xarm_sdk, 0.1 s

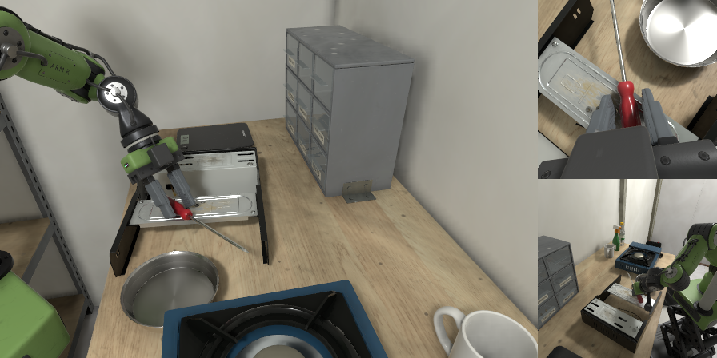R 115 428 939, 56 -6 -83, -11 -99 0, 36. Camera 563 84 1335, -48 69 -54, 83 56 -2
arm.set_servo_cartesian([114.6, 428.0, 938.6, -180.0, -34.0, -6.3])
arm.set_gripper_position(321)

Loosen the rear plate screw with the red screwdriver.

arm.set_servo_cartesian([114.9, 428.1, 936.7, -180.0, -34.0, -6.3])
arm.set_gripper_position(0)
